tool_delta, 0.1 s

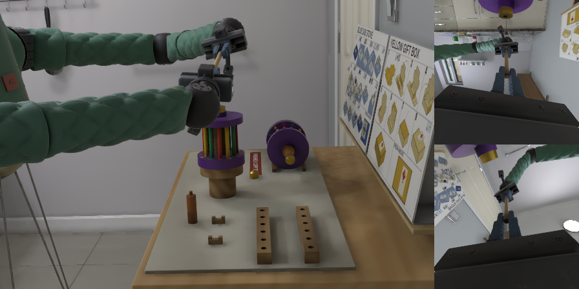R -20 183 1332, 14 -17 98, -99 -9 12, 10. L 0 159 1475, -13 17 -98, 96 -22 -17, 10. Camera 509, -1 26 97, 100 5 0

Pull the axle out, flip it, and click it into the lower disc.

R500500501500500500522 L500500500500500500490
